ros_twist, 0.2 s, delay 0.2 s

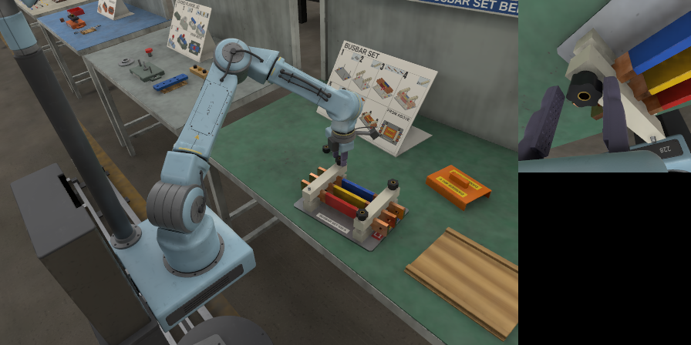R 567 -72 105, 0 0 -100, -33 -94 0, 40. Camera -119 -666 824, 42 65 -63, 78 -62 -12

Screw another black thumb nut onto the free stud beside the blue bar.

twist: {linear: {x: 0.032, y: 0.015, z: 0.004}, angular: {x: -0.01, y: 0.00, z: 2.21}}
gripper: {position: 0.040}
